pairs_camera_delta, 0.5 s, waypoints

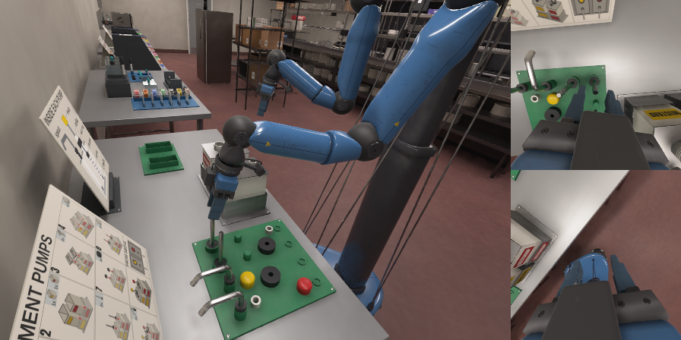R 31 -266 1146, -25 81 54, 21 -50 84, 54. L -108 101 666, -33 83 45, -20 -53 83, 38. Base. Camera 589, 9 -85 -52

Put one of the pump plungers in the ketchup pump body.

R: position x=+0 y=+0 z=+0 rotation rx=+0.0 ry=-0.1 rz=-0.1 | L: position x=-3 y=+23 z=+14 rotation rx=+0.0 ry=+0.0 rz=+0.1 grip=-6 | base forward=+0 left=+0 turn_left=+0.0
